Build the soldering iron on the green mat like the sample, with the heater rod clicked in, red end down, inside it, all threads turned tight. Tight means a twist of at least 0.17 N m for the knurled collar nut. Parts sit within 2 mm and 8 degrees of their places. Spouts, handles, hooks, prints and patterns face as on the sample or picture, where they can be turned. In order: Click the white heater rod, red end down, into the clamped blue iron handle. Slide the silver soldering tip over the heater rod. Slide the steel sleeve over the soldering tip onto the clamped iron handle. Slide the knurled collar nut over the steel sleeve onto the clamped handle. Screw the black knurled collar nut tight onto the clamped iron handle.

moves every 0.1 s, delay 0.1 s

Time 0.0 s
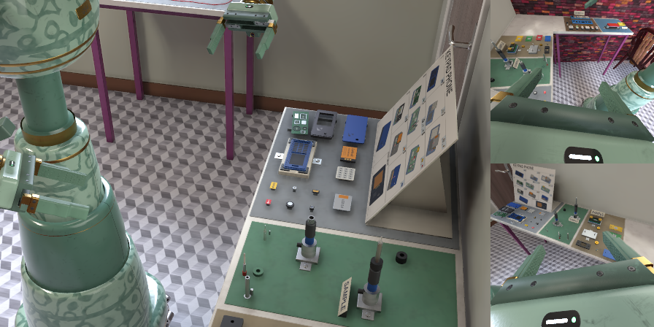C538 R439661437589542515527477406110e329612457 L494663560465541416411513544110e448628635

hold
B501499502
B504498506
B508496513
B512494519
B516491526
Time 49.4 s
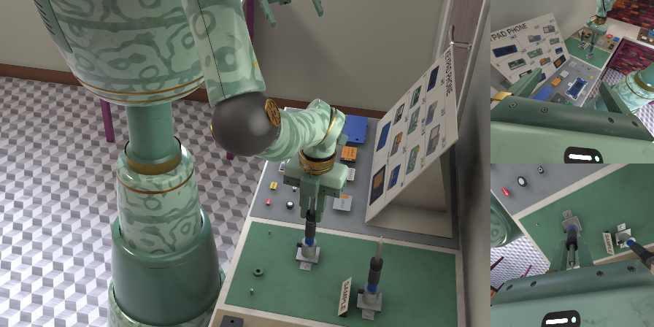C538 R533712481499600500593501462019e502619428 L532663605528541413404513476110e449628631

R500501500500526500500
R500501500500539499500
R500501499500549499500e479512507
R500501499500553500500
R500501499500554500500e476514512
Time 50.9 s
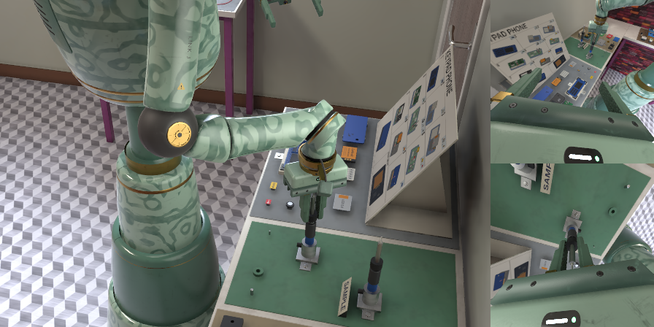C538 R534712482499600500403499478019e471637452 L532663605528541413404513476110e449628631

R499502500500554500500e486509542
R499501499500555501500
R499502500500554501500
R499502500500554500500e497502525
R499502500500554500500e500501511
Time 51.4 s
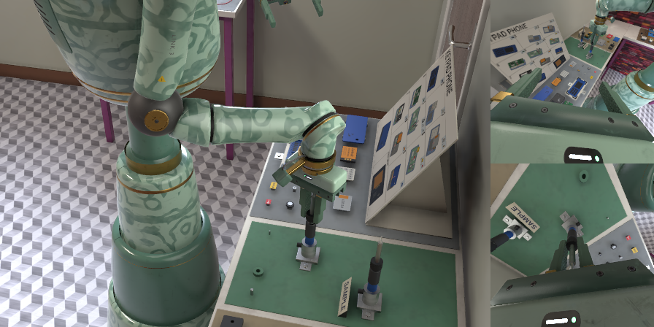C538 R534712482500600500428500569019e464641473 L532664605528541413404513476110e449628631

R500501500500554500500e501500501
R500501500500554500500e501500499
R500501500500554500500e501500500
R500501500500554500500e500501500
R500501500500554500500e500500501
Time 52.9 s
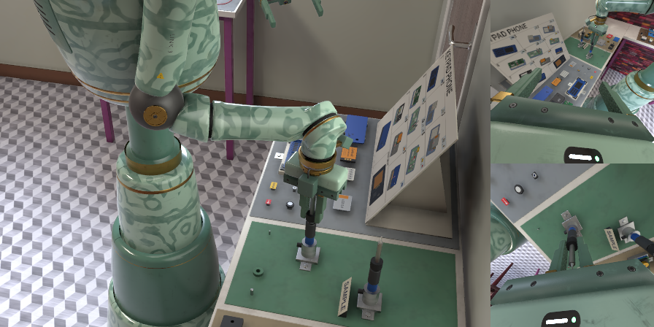C538 R534712482499600500583501444019e464642476 L532663604528541413404513476110e449628631

hold
hold
R500501500500500500513
hold
hold
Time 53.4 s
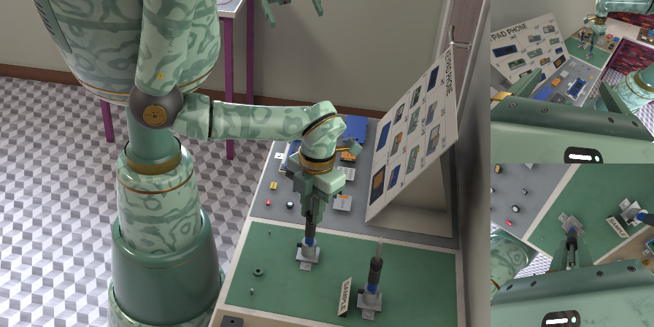C538 R534712482499600500568501427031e464642476 L532663604528541413404513476110e449628631

hold
R500499500500497500500
R500499500500487500500e500500496
R499499499500475500500e499499497
R500499499500461500500e500499494
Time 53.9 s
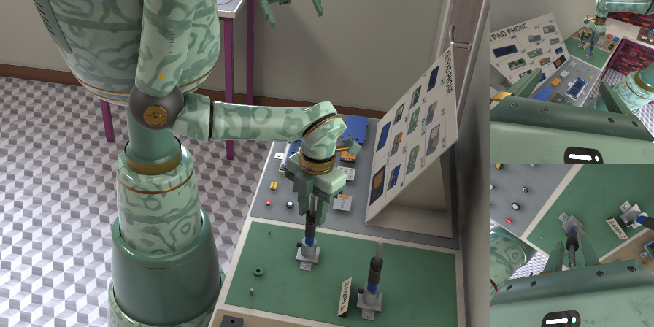C538 R534712482499600500574501433032e464642476 L532663604528541413404513476110e449628631

R500499500500451500500
R500500501500446500500
R500500500500445500500
R500500499501444500500e513492457
R500500499501444500500
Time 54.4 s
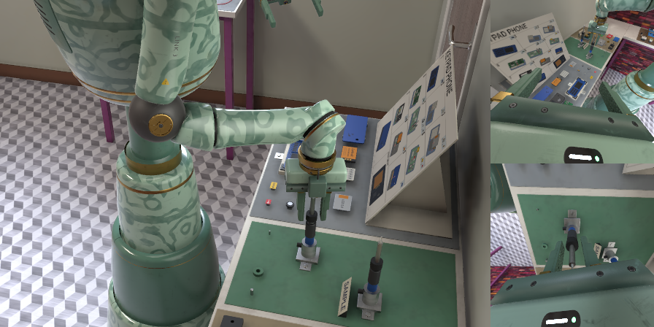C538 R534712482500600499599500514032e466640464 L532663604528541413404513476110e449628631

R500500500500445501500
R499500500500445501500
R499499500501444500500
R500499500501444500500
R500500500500445500500
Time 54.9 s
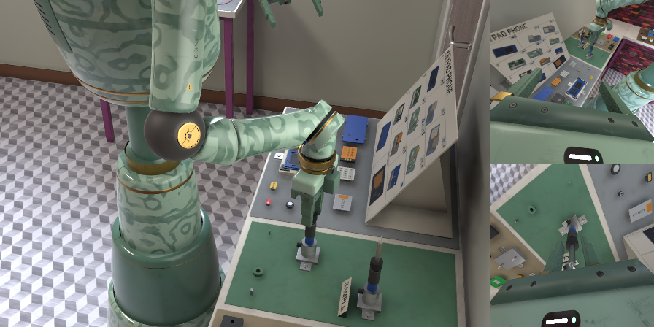C538 R533712482500600500538500592032e476634444 L532663604528541413404513476110e449628631

R500500500500445501500
R500499500500445501500
R500499500500445500500
R500500500501444500500
R500500500501445500500
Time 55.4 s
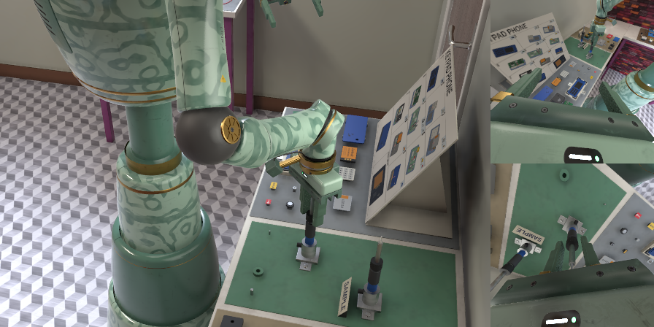C538 R533712481499600500450500586032e490627432 L532663604528541413404513476110e449628631

R500499499500445500500
R500499500500445500500
R500500500500445500500
R500500500500444500500
R500499500500445500500
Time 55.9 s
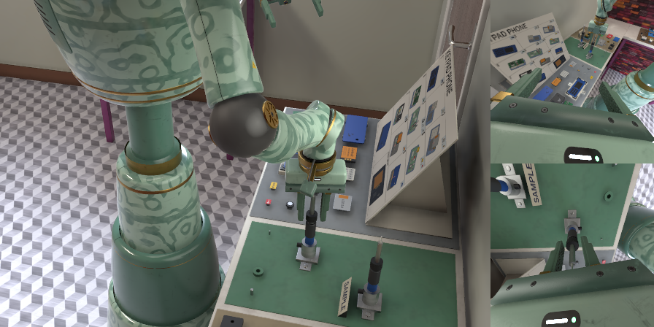C538 R533712481500600500400500491032e502619428 L532663604528541413404513476110e449628631

R500499501500445500500e514492499
R500500500500444500500
R500500500500445500500
R500499500500444500500
R500499500500444500500
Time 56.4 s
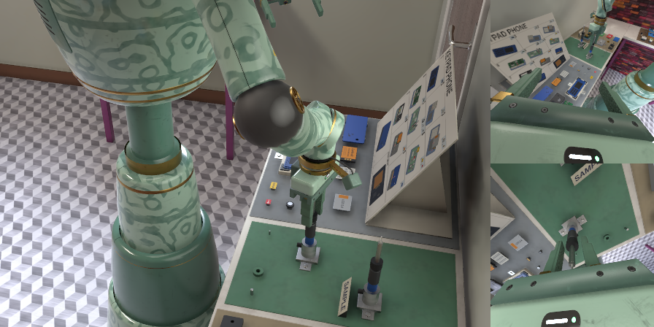C538 R533712481500600500455500411032e510615427 L532663604528541413404513476110e449628631

R499500500500445500500
R499500500500445500500
R499499500500445500500e508496501
R500499500500446500500
R500500500500455500500
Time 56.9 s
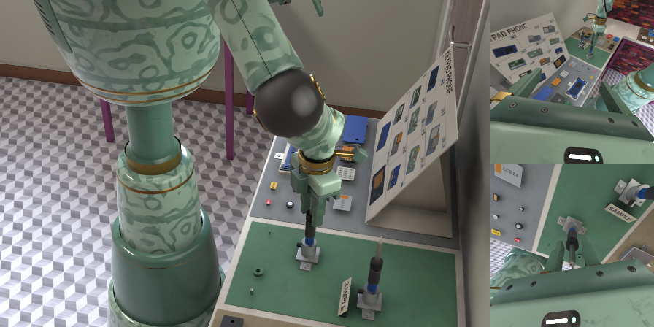C538 R533712481500600500553500415032e516611427 L532663604528541413404513476110e449628631

R500500500500467500500
R499500500500481500500
hold
hold
R500499500500500500467
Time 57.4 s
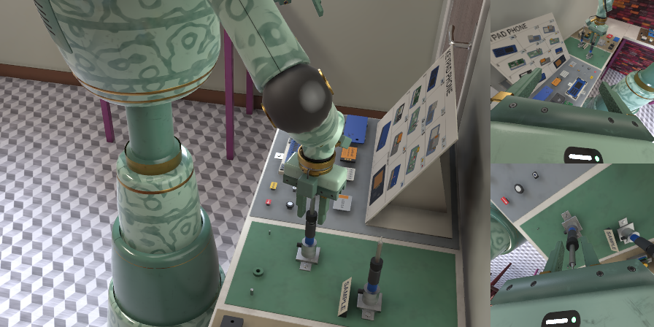C538 R533712481500600500588500453032e519610428 L532663604528541413404513476110e449628631

hold
R500500500
hold
R500500500500502500500
R500500500500513500500
R500500500500526500500
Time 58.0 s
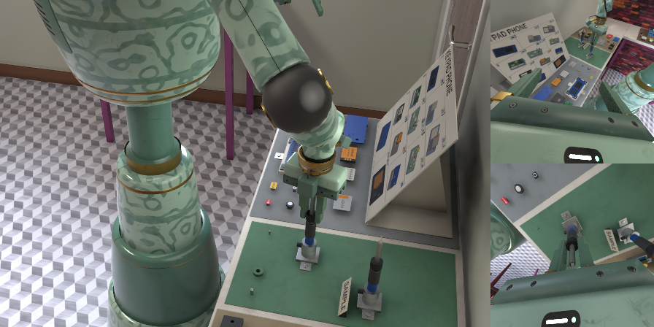C538 R533712481500600500588500452021e519610428 L532663604528541413404513476110e449628631

R500500500500539500500
R500500500500549500500
R500500500500555500500
R500500500500555500500
R500500500500555500500
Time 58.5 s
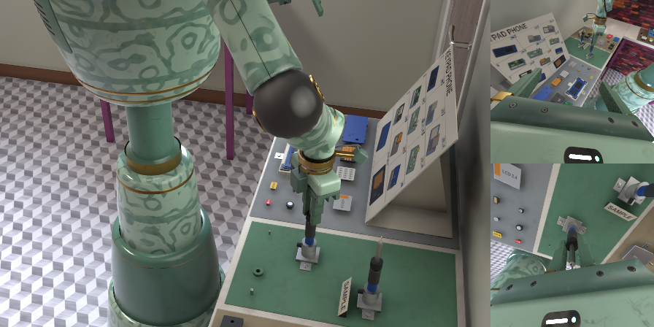C538 R533712481500600500541500409021e516612427 L532663604528541413404513476110e449628631

R500500500500556500500
R500500500500556500500
R500500500501555500500
R500500500501555500500
R500500500500556500500
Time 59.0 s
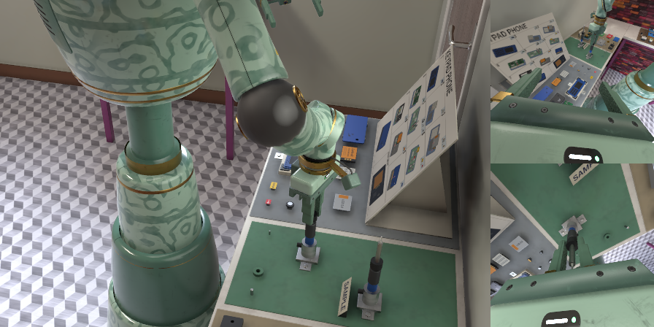C538 R533712481499600500436499423021e510615427 L532663604528541413404513476110e449628631

R500500500500556500500
R500500500501556500500e482510502
R500500500500555500500
R500500500500556500500
R500500500500556500500
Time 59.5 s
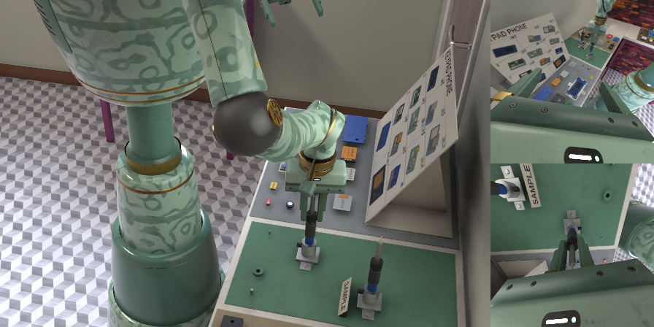C538 R533712481499600500401499515021e502620428 L532663604528541413404513476110e449628631

R500500500500555499500
R500500500500556499500e475514510
R500500500500556500500
R500500500500555499500
R500500500500555499500
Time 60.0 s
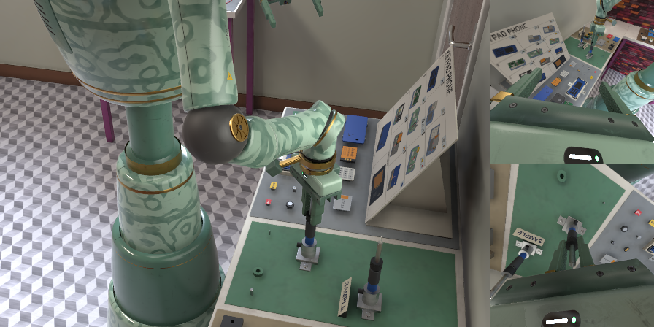C538 R533712481499600500454499589021e490627432 L532663604528541413404513476110e449628631

R500500500500556500500
R500500500500556500500
R500500500500554500500
R500500500500556500500
R500500500499555500500
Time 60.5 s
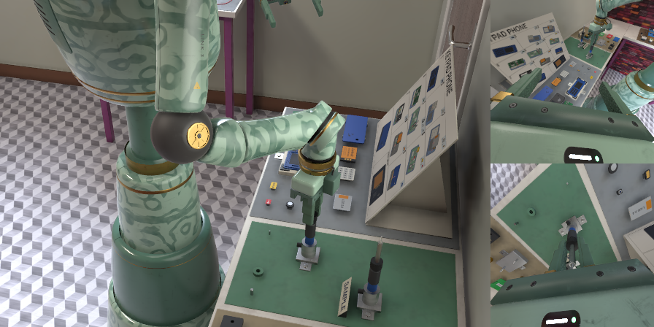C538 R533712481499600501560500580021e477634443 L532663604528541413404513476110e449628631

R500500500499555500500
R500500500499555500500
R500500500499555500500
R500500500500556500500
R500500500500554500500
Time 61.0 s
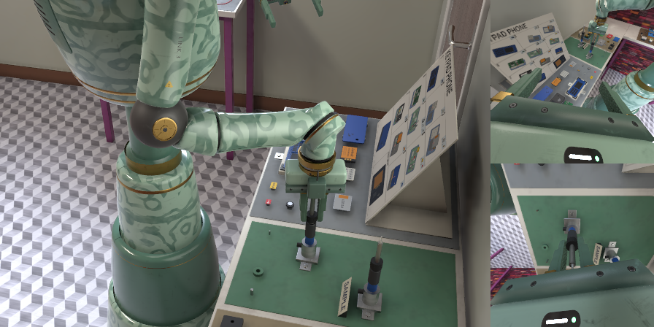C538 R534712482500600500600500502021e466640463 L532663604528541413404513476110e449628631

R500500500499545500500e496503531
R500500500500534501500e500501514
R500500500500518501500
hold
hold
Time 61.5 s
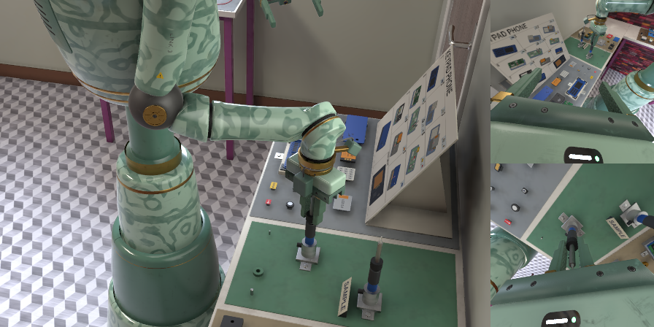C538 R534712482500600500569500428021e464642476 L532663604528541413404513476110e449628631

R499500500500500500512
hold
hold
hold
R501499500500498501500
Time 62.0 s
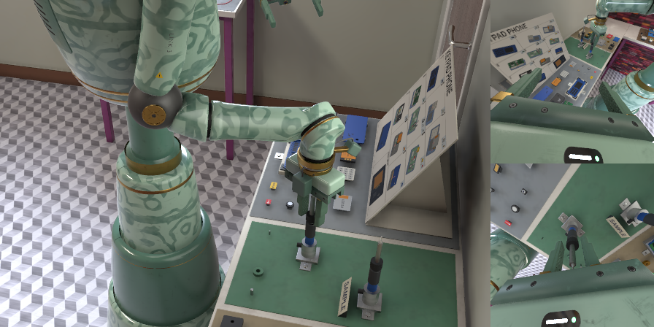C538 R534712482500600500569500427033e463642476 L532663604528541413404513476110e449628631

R501500500500488501500e502500497
R500500500500475500500e500500497
R499500499500460500500e499499492
R500499500500450500500
R500499500500446500500
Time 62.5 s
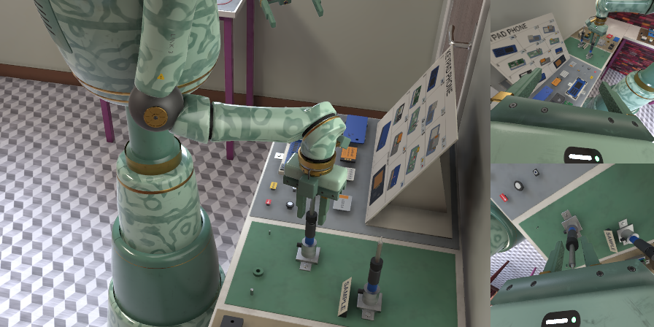C538 R534712482499600500593500464033e464642475 L532663604528541413404513476110e449628631

R500500499500444500500
R500500499501444500500e514492456
R499500500501445501500
R499500500500445501500
R500500500500445500500
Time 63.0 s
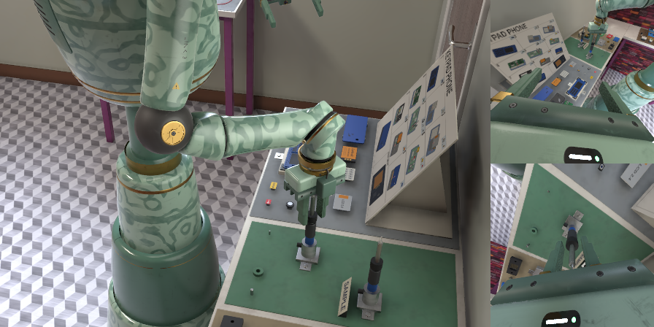C538 R534712482500600500585500553033e470638454 L532663604528541413404513476110e449628631

R500500500501445500500
R500499500501445501500
R500499500500445501500
R500500500500444500500
R500500500501445500500
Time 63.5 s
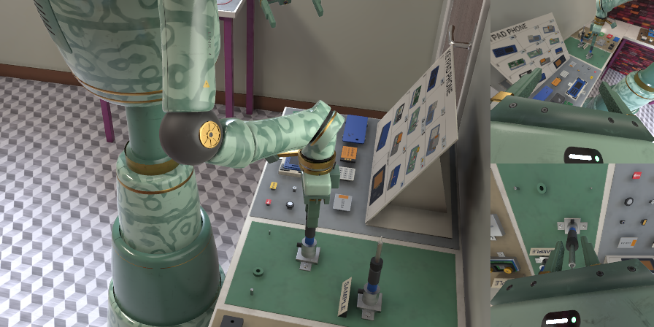C538 R533712481499600500499500600033e482631438 L532663604528541413404513476110e449628631

R500499500501445501500
R500499500500444500500
R500500500500445500500
R500500500500444500500
R500499500500445500500
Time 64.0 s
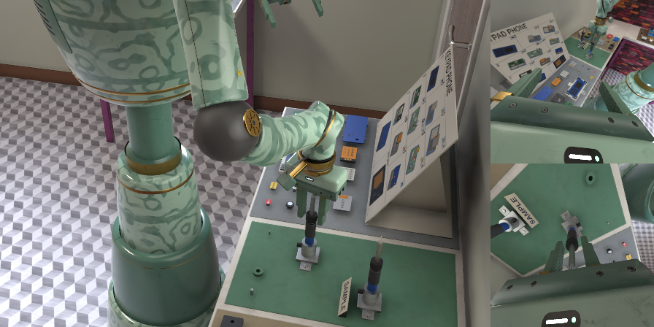C538 R533713481500600500414500551033e495624430 L532663604528541413404513476110e449628631

R500499500500444500500
R500500500500445501500
R500500500500445501500
R500499500500445500500e513492498
R500499500501445500500
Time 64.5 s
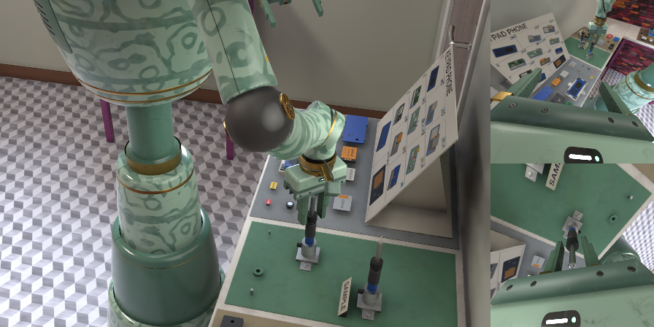C538 R533713481499600500412499453033e506617428 L532663604528541413404513476110e449628631

R499500500501444500500
R500500500500445500500
R500499500500444500500
R500499500500445500500
R500500499500445500500
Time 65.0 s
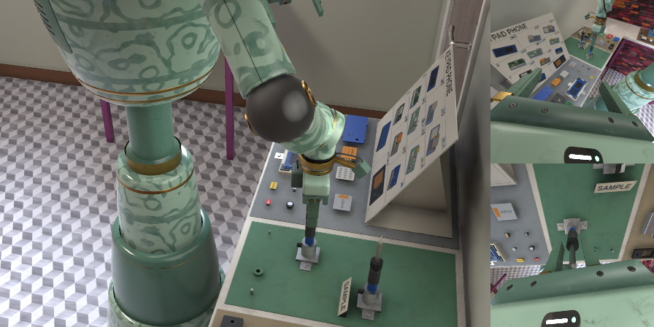C538 R533712481499600500495500400033e513613427 L532663604528541413404513476110e449628631

R499500500500444500500
R499499500500446500500
R500499500500455500500
R500500500500466500500
R500500500500481500500
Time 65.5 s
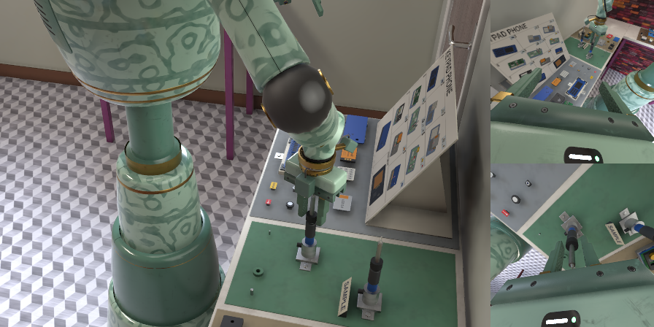C538 R533712481500600500582500443033e519610428 L532663604528541413404513476110e449628631

hold
hold
R499500500500501500467
hold
hold
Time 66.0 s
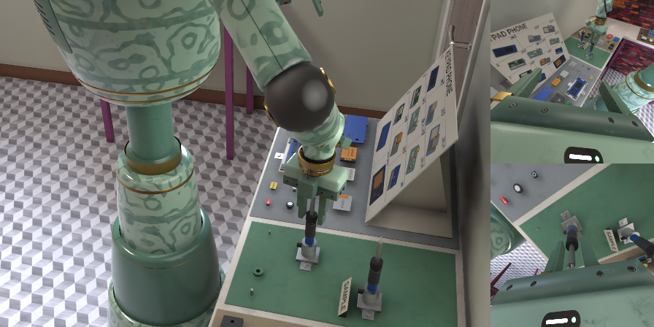C538 R533713481500600500588500452020e520609428 L532663604528541413404513476110e449628631

hold
R500499500500502500500
R500499500500512500500
R500500500500525500500
R500500500500540500500
R500500500500550500500
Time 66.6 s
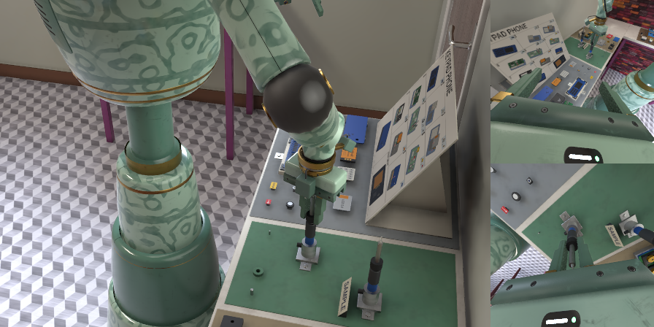C538 R533713481500600500578500437020e519610428 L532663604528541413404513476110e449628631

R500500500500554500500
R500500500501555500500
R500500500500556500500
R500500500500555500500
R500500500501555500500e486508499
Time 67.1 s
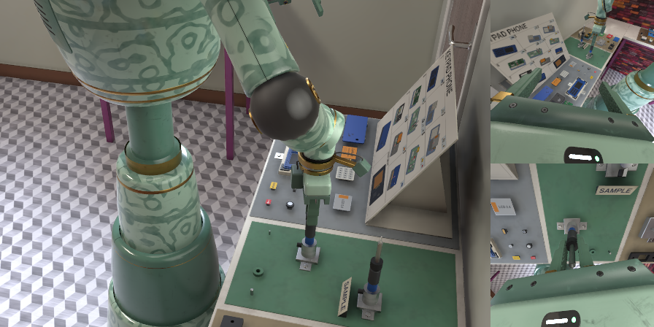C538 R533713481499600499491499400020e514613427 L532663604528541413404513476110e449628631

R500500500500556500500
R500500500500556500500
R500500500500555500500
R500500500500555500500
R500500500500555500500
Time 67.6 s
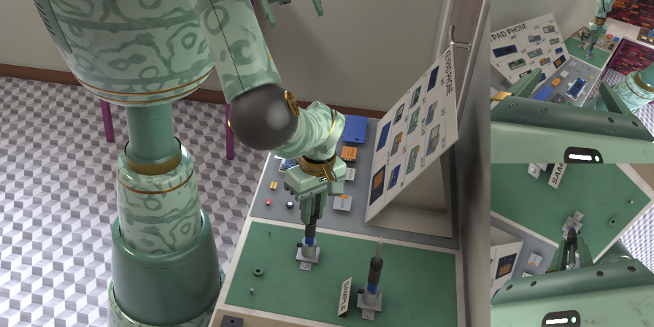C538 R533713481499600500410499456020e507617427 L532663604528541413404513476110e449628631

R500500500500556500500e480511503
R500500500500555499500
R500500500500556500500
R500500500500556500500
R500500500500555500500
